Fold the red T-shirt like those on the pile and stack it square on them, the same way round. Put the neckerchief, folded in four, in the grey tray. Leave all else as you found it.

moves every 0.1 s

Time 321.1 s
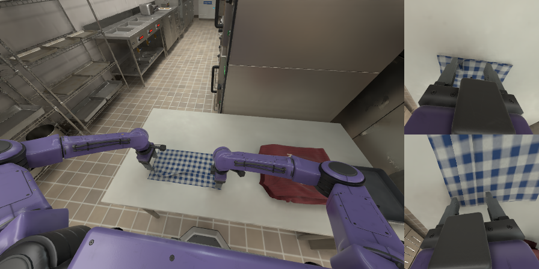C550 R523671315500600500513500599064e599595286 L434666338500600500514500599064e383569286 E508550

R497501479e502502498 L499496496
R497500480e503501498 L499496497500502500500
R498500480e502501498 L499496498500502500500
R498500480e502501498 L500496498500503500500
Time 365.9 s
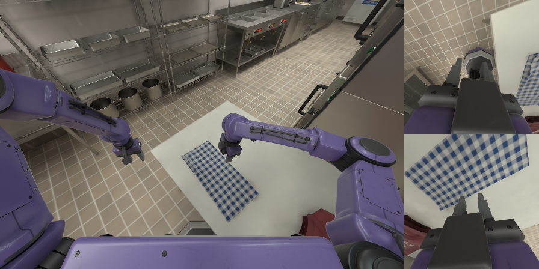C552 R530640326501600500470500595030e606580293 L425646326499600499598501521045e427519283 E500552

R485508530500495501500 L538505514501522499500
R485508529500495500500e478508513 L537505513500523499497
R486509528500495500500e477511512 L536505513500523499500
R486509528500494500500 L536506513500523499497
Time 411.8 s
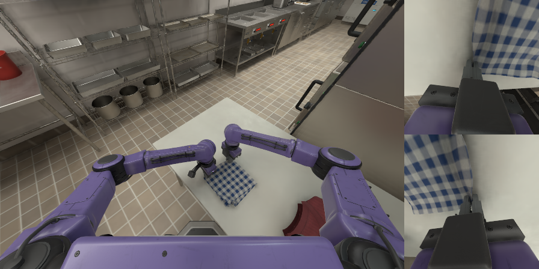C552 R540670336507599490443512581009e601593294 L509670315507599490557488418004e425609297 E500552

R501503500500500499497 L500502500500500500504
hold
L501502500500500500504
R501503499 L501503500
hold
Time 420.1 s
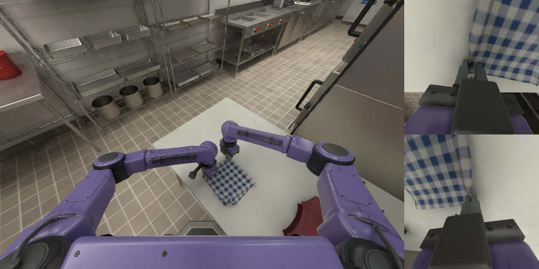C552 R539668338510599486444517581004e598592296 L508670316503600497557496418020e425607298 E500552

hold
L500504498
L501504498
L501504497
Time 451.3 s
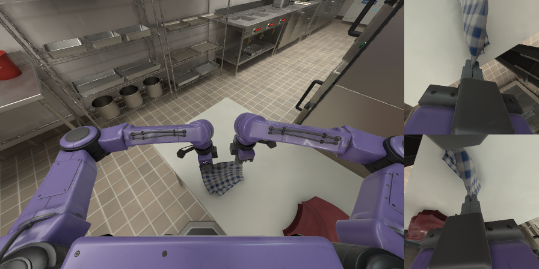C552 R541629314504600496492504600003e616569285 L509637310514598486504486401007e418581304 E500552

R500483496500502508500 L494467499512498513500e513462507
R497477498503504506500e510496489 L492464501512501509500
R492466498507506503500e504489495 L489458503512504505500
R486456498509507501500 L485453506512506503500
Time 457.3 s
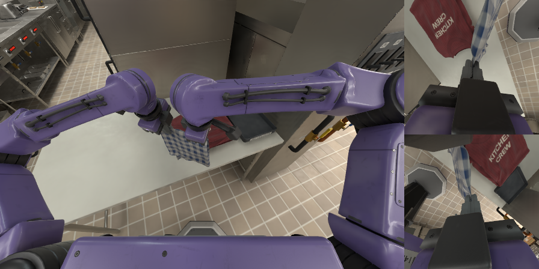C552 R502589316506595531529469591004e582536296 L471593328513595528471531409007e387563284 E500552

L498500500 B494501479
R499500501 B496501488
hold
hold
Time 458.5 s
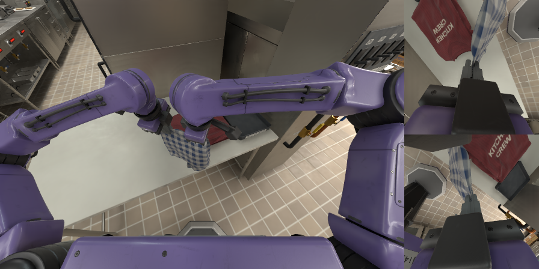C552 R502589316506595530529469591004e582536295 L471593328513595528471531409007e388563285 E500552

hold
hold
hold
hold
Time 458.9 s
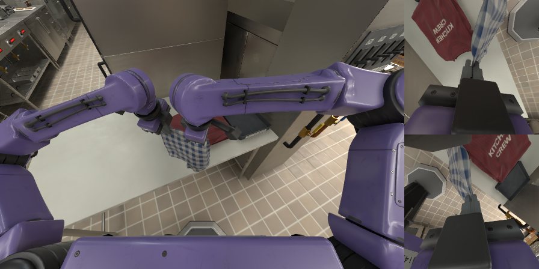C552 R502589316506595531529469591004e582536295 L471593328513595528471531409007e388563285 E500552

hold
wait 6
B500500505
B500500515
B500500529
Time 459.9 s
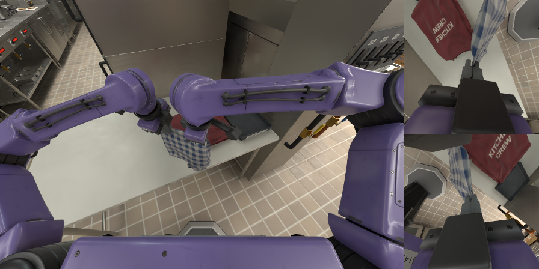C552 R502589316506595530529469591004e582536295 L471593328513595528471531409007e387563285 E500552

B500500542
R497500500 L497500499 B500500554
B500500563
B500500571
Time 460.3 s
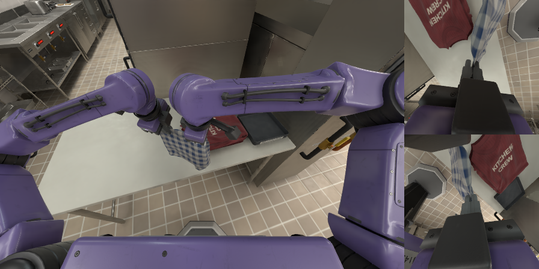C552 R502589316506595530529469591004e582535295 L471593328513595528471531409007e387563284 E500552

B500500577
R500499499 B499500581
B499500582
B499500581
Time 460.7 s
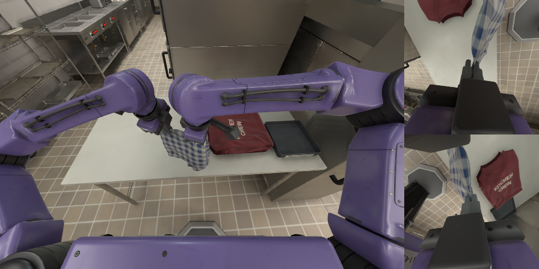C552 R502589316506595530529469591004e582535295 L471594328513595528471531409007e387563284 E500552

B500500578
B500500572
B500500565
B499500555
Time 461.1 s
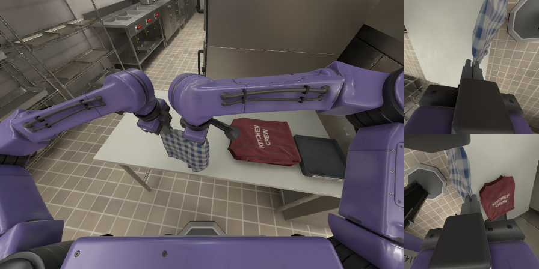C552 R502589316507595530529469591004e582535295 L471593328513595528471531410007e388563284 E500552

B499500545
R501500499 B499500532
B500500519
R502500500 L502500501 B502500508
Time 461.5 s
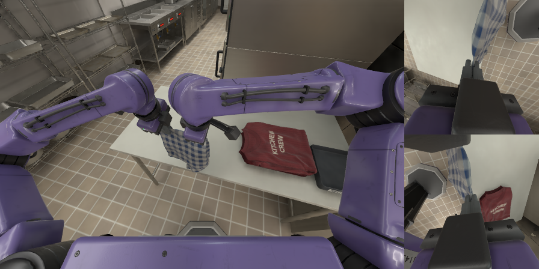C552 R502589316507595531529469591004e582535295 L471593328513595528471531410007e388563285 E500552

R503500501 B511500508
B524501515
B539501525
B551501530
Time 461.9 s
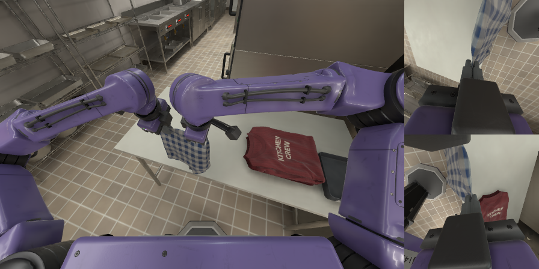C552 R502589317506595531529468590004e582536297 L471593328513595529471531410007e387563287 E500552

R497503506 B560502536
B564502542
L499500500 B565502543
B561502541
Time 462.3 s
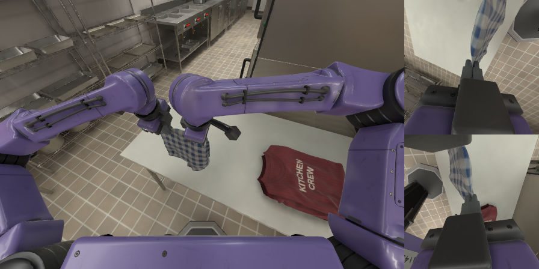C552 R502589316506595530529469591004e582535294 L471594328513595528471531409007e387563284 E500552

B555502539
B545501531
B532501521
L502498497 B517500512
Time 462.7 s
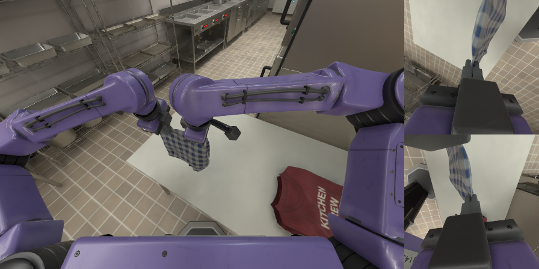C552 R502589316507595530529469591004e583535293 L471594327513595528471531409007e388563283 E500552

R502497495
R502497494
hold
L500500500
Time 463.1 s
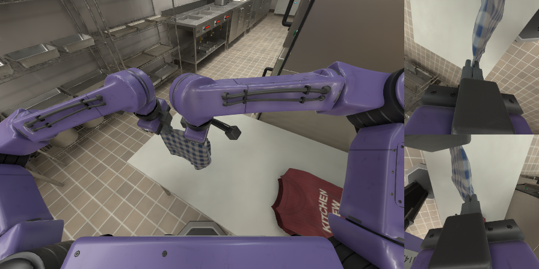C552 R502589317506595531529469590004e582535296 L471593328513595529471531410007e387563286 E500552

hold
hold
hold
hold
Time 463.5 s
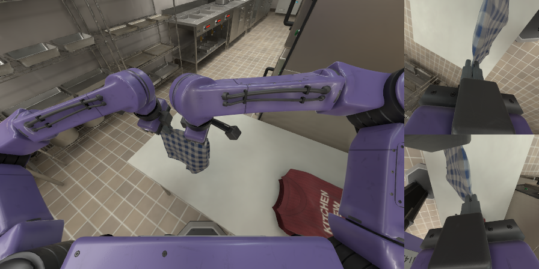C552 R502589316507595530529469591004e583535294 L471594328513595528471531409007e388563284 E500552

hold
hold
hold
hold
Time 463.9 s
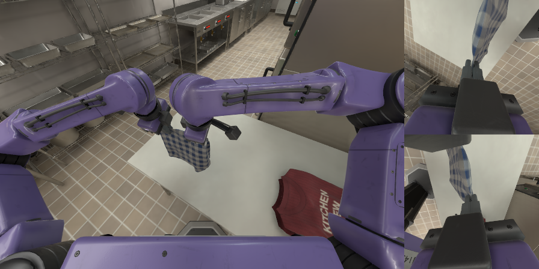C552 R502589316506595531529469591004e582535295 L471593328513595528471531410007e388563285 E500552

hold
hold
hold
hold
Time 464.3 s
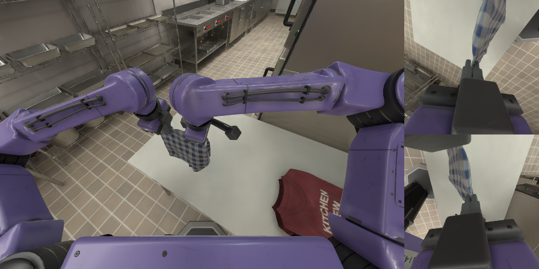C552 R502589316506595531529469591004e582535295 L471593328513595528471531410007e388563285 E500552

hold
hold
hold
hold
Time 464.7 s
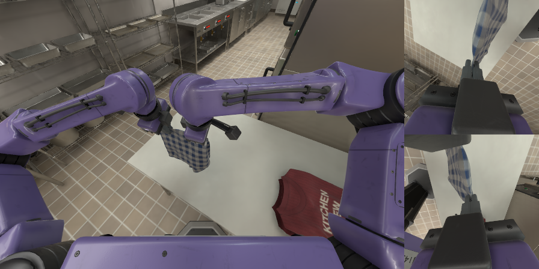C552 R502589316506595530529469591004e582535295 L471593328513595528471531410007e388563285 E500552

hold
hold
hold
hold
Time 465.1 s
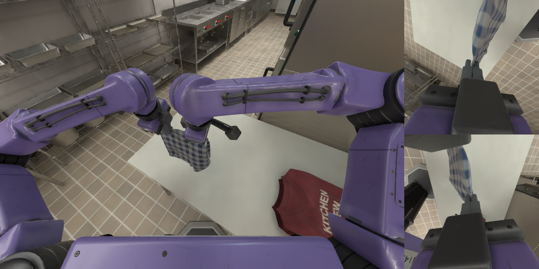C552 R502589316506595530529469591004e582535295 L471593328513595528471531410007e388563285 E500552

hold
hold
hold
R501500501 L501500501
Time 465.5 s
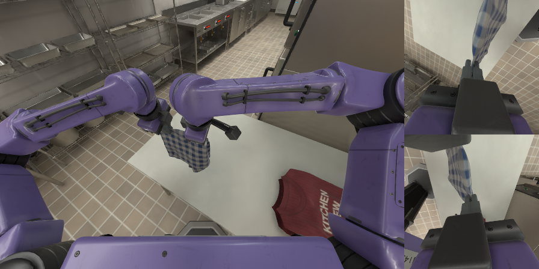C552 R502589316506595531529469591004e582535295 L471593328513595528471531410007e388563285 E500552

R505500504500502500500 L506500507500502500500
R510500509500504500500 L513500515500504500500
R517500516501507500500 L521500524501506500500
R522501522501508500500 L528501531501508499500
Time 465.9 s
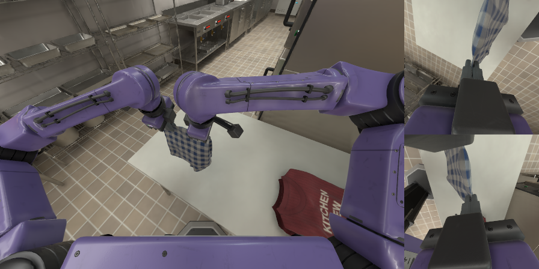C552 R505589319508595530532469589004e585536294 L475593332514595528467531411007e391563288 E500552

R526502525501510500500 L531502535501510499500e530507525
R526502525501510499500 L532502537501510499500e532510525
R526502525501510499500 L532502536502510499500e532511523
R525502525501510499500e512507499 L531503535502510499500e534509521
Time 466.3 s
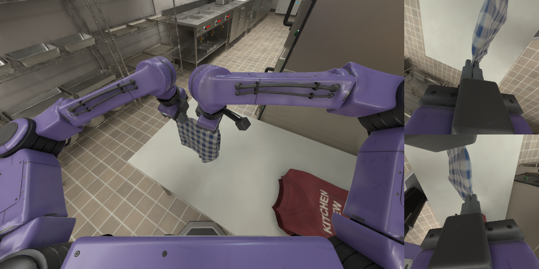C552 R513590327512595530542468585004e589537293 L485594344518595527457532415007e402565296 E500552

R525503524501510500500e512508499 L531503534502510499500e534509519
R526504524501511500500e511508499 L532504534501510499500
R526504525501510499500e510507499 L532504534502510499500
R526505525501510499500 L532505534502510499500
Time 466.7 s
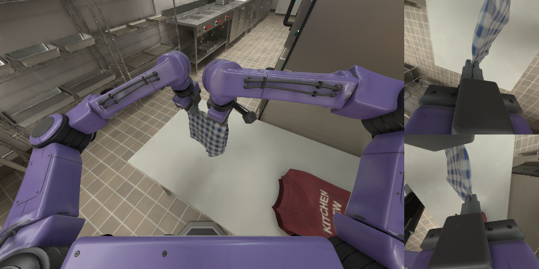C552 R522591336516594529552467578004e593540293 L496595356521594525448533421007e414568303 E500552

R527507526501509499500 L533507535502509499500
R528509528502508499500 L534508536502508499500
R530513530502506499500 L537513538502507499500e549508509
R531516531502506499500 L538516538502506499500e552509506
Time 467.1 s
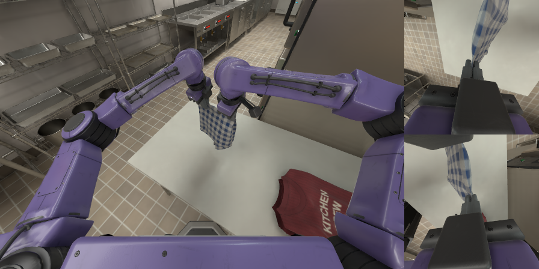C552 R531593344519594529559465573004e597543292 L506598367524594524441534427007e429570307 E500552

R529520529501506499500 L536521536502506499500
R526523526501506499500 L531523531502506499500
R517526517502505499500e505517504 L521526521503506498500
R509529509502505499500e503517505 L512529512503505498500
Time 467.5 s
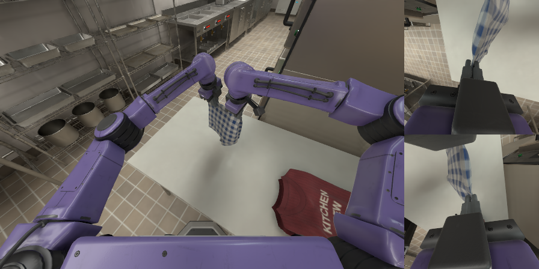C552 R541602355523593528564464568004e599548293 L518606379527593523436535432007e446572307 E500552

R500535500502503498500e500516506 L501535502503503498500
R493541493502502498500e497515507 L494541495503501498500
R487542488502500498500e494514508 L488542489502500497500
R483538485502500499500e492512508 L485539485502500497500
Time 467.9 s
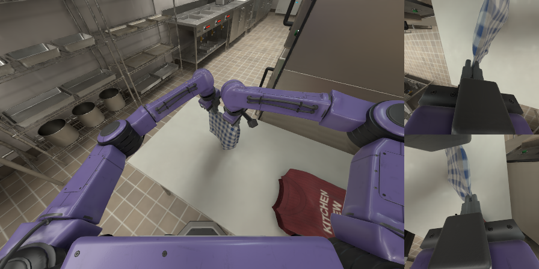C552 R540615354526592530565460565004e598553296 L518619379530592525435539435007e441580307 E500552

R479531480502500499500e488508509 L480531480502500498500
R475525475502500499500e485504509 L475526475502500499500
R471520470e480501510 L471521470501500499500
R468519467501500499500e477499510 L468519467501500498500
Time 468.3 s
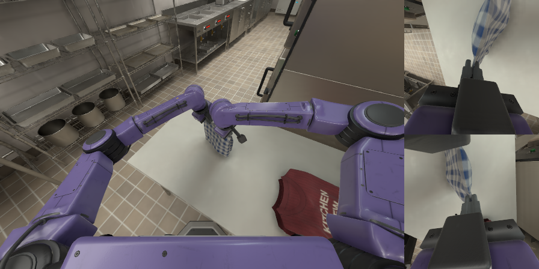C552 R534624347527591532564458564004e593555299 L511628372532591528436542436007e426587305 E500552

R468519467501500499500e473500511 L468519468
R469521469501500499500e471502511 L469520469501500499500
R471523471501500499500e470505511 L472522472
R473526472501500499500 L474524474501501499500
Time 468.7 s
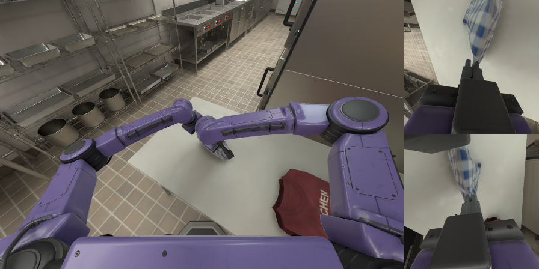C552 R522632335529590533564456563004e584556303 L500636360533590529437544437007e411592299 E500552

R474528473501500499500 L475526475
R475530474 L476528475501500499500e471514477
R475530475501500499500 L476528476501500499500e474514477
R476531476 L477529477e475513476
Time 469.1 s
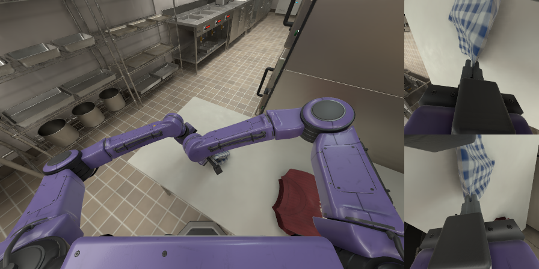C552 R514641327530589534563455563004e573559306 L492644353534589530437546437007e400597291 E500552

R476532476 L478528478500500499500e477510477
R477533476 L479529478
R477534476500499500500e468522502 L479529479
R478533478e471524501 L479530479
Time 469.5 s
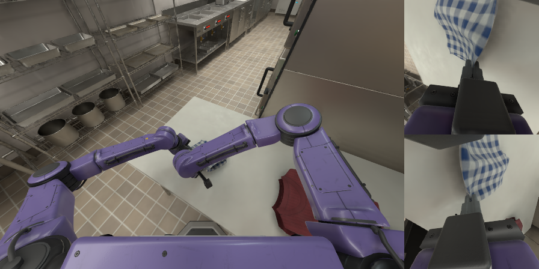C552 R505653318531588535563453562004e561565307 L484655344535588531438547437007e393599283 E500552

R480532479e471524499 L481528481
R482529482e475522498 L483525483e491504487
R486525485e480518497 L487522486e490505486
R490518489e487513498 L490515490
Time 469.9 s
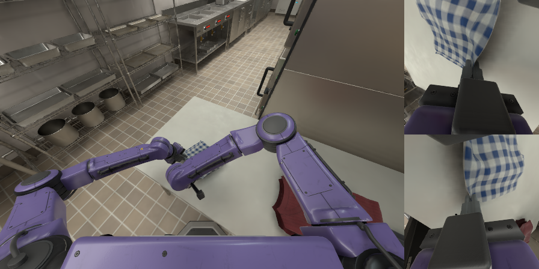C552 R498664312531588535562453563004e552572307 L477664338535589530437546437007e388601277 E500552

R494511494e491509498 L494509494
hold
hold
hold
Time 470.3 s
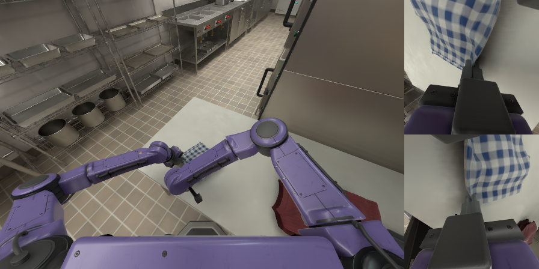C552 R497668310531588535562453563004e550576306 L476668336535588530438547437007e387602275 E500552

hold
hold
R498499498503500497500 L499499498504501497500e493504492
R497498496507500494500 L497499496507501493500
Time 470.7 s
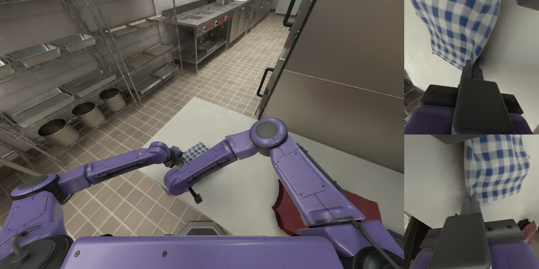C552 R496667310531588536562453562004e549576306 L476667336536588531438547438007e387602275 E500552

R495498494510500491500 L495499494509500491500
R494497493510501490500 L494498494510500490500
R494498493510501490500e469505490 L495498494510500490500e491498485
R495498495509500491500e476511491 L496499495510500491500e488499479
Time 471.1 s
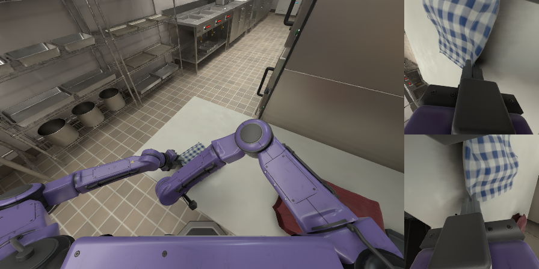C552 R495665308541579545556439556004e538574303 L474666335545579540443561444007e382600268 E500552

R497499497507500494500e486511494 L498499496507500493500
hold
R500500499
hold
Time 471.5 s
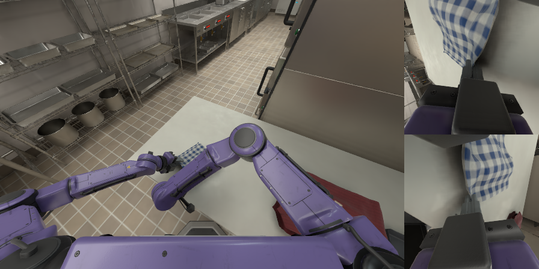C552 R494665307545574550553433552004e535576302 L473665334550574545447567448007e379600264 E500552

hold
R500499499498500501523 L499499499498500502520
R499498498496500503500e511507504 L497498498496500503500
R497499496494500506500 L495498496493500506500
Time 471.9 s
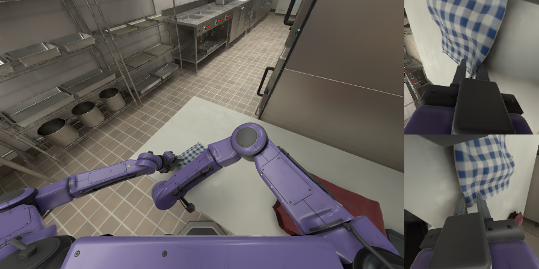C552 R494665307543576548554435554027e536576302 L473665333548576543446565446027e380600264 E500552

R496501495492500508500 L493500494492500508500
R496502495491500509500 L492501492491500509500
R495501495491500509500 L491501491491500509500
R494501495491500509500 L491502490490500509500
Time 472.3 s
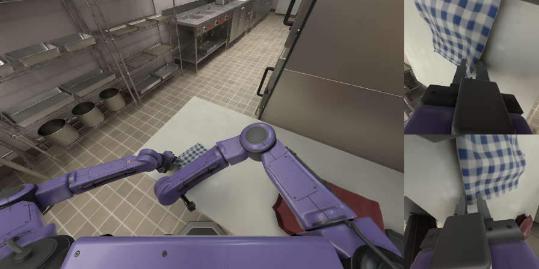C552 R492665305536584541560446559027e543579304 L470665331541584536441555441027e380598266 E500552

R494501495491500509500 L491501490491500509500
R494502494491500509500e522510504 L491502491491500510500
R495502494491500510500 L491501491491500510500
R494502494491500510500 L491502491490500510500
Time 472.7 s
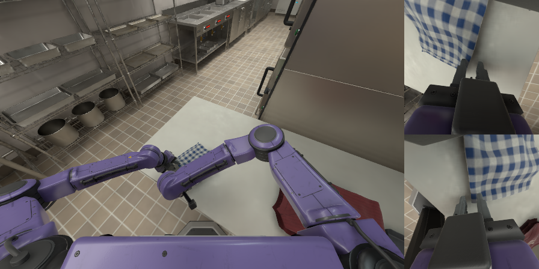C552 R490666303525592530565461565027e550582306 L467666327530592525435539435027e381597269 E500552

R494501494491500509500 L491502490490500509500
R494501494491500508500 L491501491491500509500
R494501494492499508500 L492501492492500508500
R495501495493500507500 L493501494494500506500
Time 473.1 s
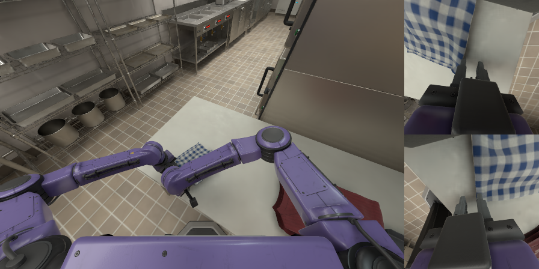C552 R488666301517596521568473568027e556584306 L464666324521596516432527432027e382596273 E500552

R497501496495500505500 L495501495495500505500
hold
hold
hold
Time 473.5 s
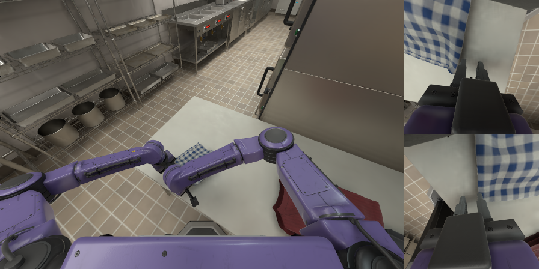C552 R487666300512598517569479569027e558586306 L463666323517598512431521431027e383595274 E500552

R498487497500500500519e501495501 L499486498500500500510e497498497
R497474495500499500500e500488502 L498473496500499500500
R500465496499495500500e506483503 L499468495499494501500
R507467499499490500500 L501472493498488502500
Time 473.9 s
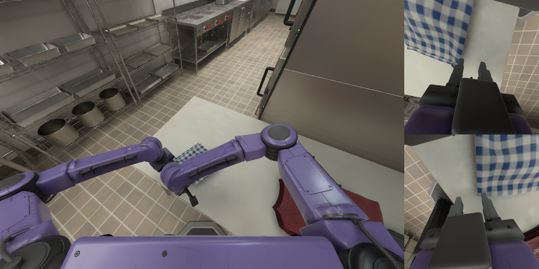C552 R487658299512598517567480571046e559583307 L462658322516598512433520428037e382594273 E500552

R519473506498485500500 L505480492497482503500
R531478512497482500500 L510485491497478503500
R542482517497480500500e555495496 L515489489497477503500
R549486519497480500500e562499491 L518491488497476503500
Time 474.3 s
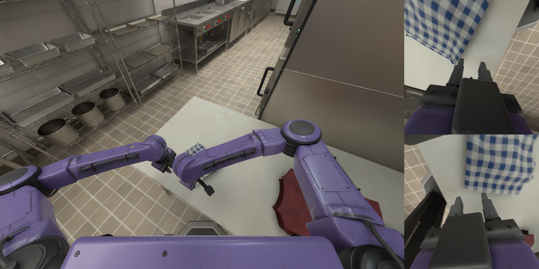C552 R497650303508598516550483585046e571578307 L466653319510599512453515413037e384591276 E500552

R551490520497480500500e565504485 L519494486497477503500
R550492520497481500500e561503481 L520495486497476503500e518503520
R545495518499482500500e553503479 L519497487497476503500
R540498517501483499500e546504479 L518499488497476502500
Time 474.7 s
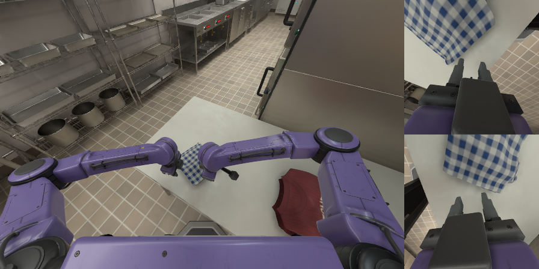C552 R512648309504599514532485594046e593579301 L471652315504599511476512404037e389592283 E500552

R536499514503484499500 L517500490498476501500
R533500514505485499500 L516500490498476500500
R531500513506486499500 L517500491498476500500
R531500513506486499500 L517500491498476500500
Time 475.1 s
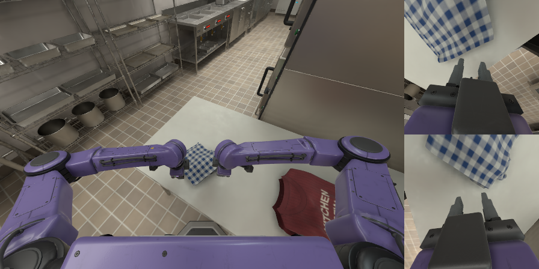C552 R525648314501598520512480597046e606580294 L478651311500600509508509401037e395592289 E500552

R530500513506486500500 L518501492499476500500e517502513
R529501513506486500500 L518502493499476499500
R527502512506486500500e527504472 L519503494499476499500
R526502511506486500500e525505471 L519503494498476499500
